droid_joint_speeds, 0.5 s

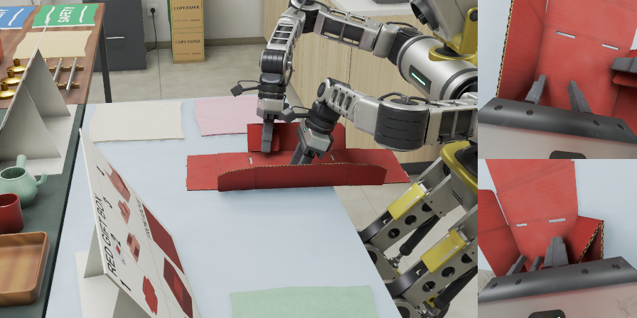R joints 105 31 -105 100 -79 60 -110, 470 -37 33, 15 33 -93, -3 -94 -33, 0. L joints 104 30 -103 120 -105 77 -93, 422 66 18, 38 -3 -92, -9 -100 0, 45. Torso joints 229. Base. Camera 753 1302 739, -14 -87 -48, -99 16 -1

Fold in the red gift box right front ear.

[-0.01, -0.04, 0.02, -0.08, 0.02, 0.02, -0.05, 1.00, 0.00, 0.00, 0.00, 0.00, 0.00, 0.00, 0.00, 0.59, 0.000, 0.000, 0.000, 0.000]
